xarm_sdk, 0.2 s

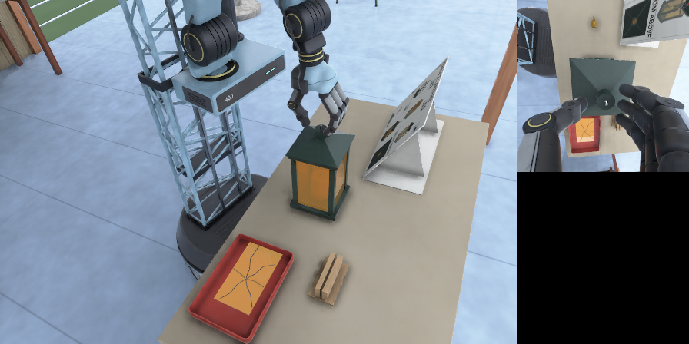R 498 -27 306, 10 2 -99, 97 23 11, 52, tips 0 -39 176, 30 36 178, 0 36 178, -30 36 178. Camera 993 -726 927, -54 49 -68, 74 67 -10
arm.set_servo_cartesian([498.3, -27.4, 306.2, 174.0, 0.0, 103.6])
arm.set_gripper_position(288)
arm.move_thumb(0.0, -38.6, 176.0)
arm.move_index(30.3, 35.8, 177.9)
arm.move_middle(0.0, 36.3, 178.2)
arm.move_ring(-30.3, 35.8, 177.8)

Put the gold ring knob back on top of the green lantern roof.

arm.set_servo_cartesian([494.5, -12.0, 334.1, 174.7, -0.1, 103.1])
arm.set_gripper_position(289)
arm.move_thumb(0.0, -38.8, 175.9)
arm.move_index(30.3, 35.9, 177.8)
arm.move_middle(0.0, 36.0, 178.1)
arm.move_ring(-30.3, 36.1, 177.7)
